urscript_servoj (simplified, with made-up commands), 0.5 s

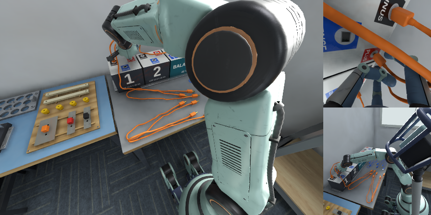R joints -17 12 79 -36 40 48, 675 103 148, 69 -14 -71, 70 -14 70, 38, tips 0 29 102, 23 13 147, -23 13 147. Torso joints 34. Base. Camera 86 180 448, 54 -24 -81, -41 -91 0
servoj([-0.3039, 0.2031, 1.3857, -0.6367, 0.6940, 0.8335])
rq_move(187)
set_thumb([0.000, 0.029, 0.102])
set_index([0.023, 0.013, 0.147])
set_middle([-0.023, 0.013, 0.147])
set_torso([0.034])
set_base([0.000, 0.000, 0.0000])

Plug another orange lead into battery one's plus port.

servoj([-0.2727, 0.4000, 0.8722, -0.3214, 1.2046, 0.5720])
